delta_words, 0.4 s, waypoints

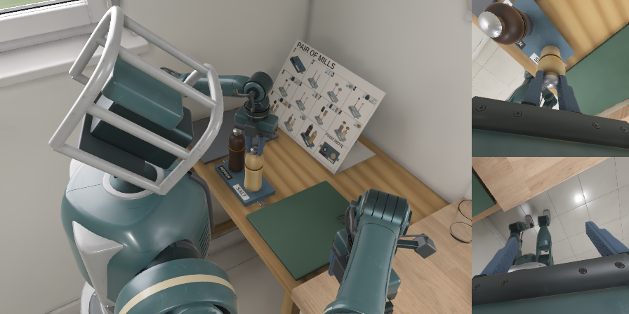R 204 653 394, 0 100 0, 32 0 -95, 110. L 67 805 957, 0 100 0, 90 0 -43, 24. Base. Camera 977, 1 66 75, 100 -2 0

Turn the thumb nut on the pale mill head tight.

R right 0 L right 0 cw 52 close 24 B500500500
